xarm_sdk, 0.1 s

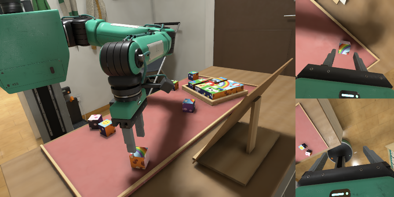R 514 -200 330, 0 0 -100, 0 -100 0, 110. L 675 211 88, 0 2 -100, 70 -71 -1, 54. Base. Camera 1077 72 385, -83 38 -41, 46 88 -11
right.set_servo_cartesian([514.2, -199.8, 330.4, 179.9, 0.1, 0.0])
right.set_gripper_position(850)
left.set_servo_cartesian([675.4, 211.5, 87.6, -179.3, -0.6, 44.8])
left.set_gripper_position(418)
base.move(0.0, 0.0, 0.0)

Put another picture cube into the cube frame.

right.set_servo_cartesian([514.5, -199.9, 330.3, 179.9, 0.1, 0.0])
left.set_servo_cartesian([675.7, 212.1, 85.6, -179.4, -0.6, 44.8])
base.move(0.1, 0.0, 0.0)
